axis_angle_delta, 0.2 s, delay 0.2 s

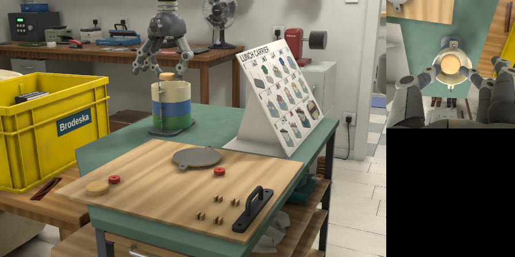R 777 -53 193, 2 1 -100, 100 9 2, 42, tips 0 -35 176, 30 100 174, 0 30 178, -30 105 172. Base. Camera 59 1044 415, 48 -83 -30, -87 -50 -2

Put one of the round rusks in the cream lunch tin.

position: 0.7 -0.3 -1.8; rotation: -0.44 -0.89 -0.09 0.5; gripper: 2.8; thumb: 0.0 0.5 -0.2; index: 0.0 0.0 0.0; middle: 0.0 -0.7 -0.2; ring: 0.0 0.6 -0.4
base: 0.0 0.0 0.0
